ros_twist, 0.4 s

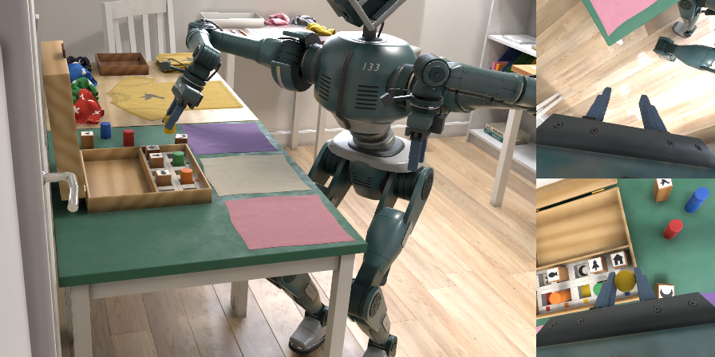R 399 -395 875, 39 -31 -87, -62 -79 0, 31. L 368 315 955, 0 0 -100, -98 -17 0, 50. Base. Camera 1737 826 1525, -76 -50 -41, -57 82 6

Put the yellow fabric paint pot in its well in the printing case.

right_twist: {linear: {x: 0.104, y: 0.162, z: 0.003}, angular: {x: 0.00, y: 0.00, z: 0.00}}
right_gripper: {position: 0.029}
left_twist: {linear: {x: 0.000, y: 0.000, z: 0.000}, angular: {x: 0.00, y: 0.00, z: 0.00}}
left_gripper: {position: 0.050}
cmd_vel: {linear: {x: 0.000, y: 0.000}, angular: {z: 0.000}}
